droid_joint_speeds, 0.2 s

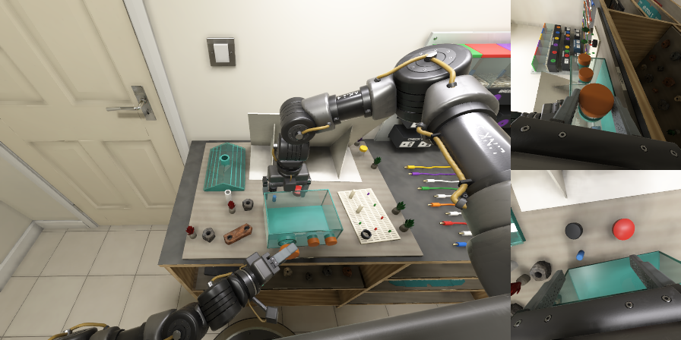R joints 96 20 -118 100 -64 1 -6, 508 -164 892, 0 0 -100, -8 -100 0, 110. L joints 16 19 -83 117 18 -29 96, 324 -128 889, 47 -86 -22, 1 26 -97, 51. Torso joints 771. Base. Head -9 49. Camera 127 -12 1464, 65 -10 -75, -15 -99 0

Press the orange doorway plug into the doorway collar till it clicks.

[-0.01, 0.02, 0.00, 0.03, 0.00, -0.02, 0.05, 0.00, 0.14, 0.02, 0.00, -0.09, -0.12, 0.09, 0.14, 0.62, 0.001, 0.000, 0.000, 0.00, 0.00, 0.00]
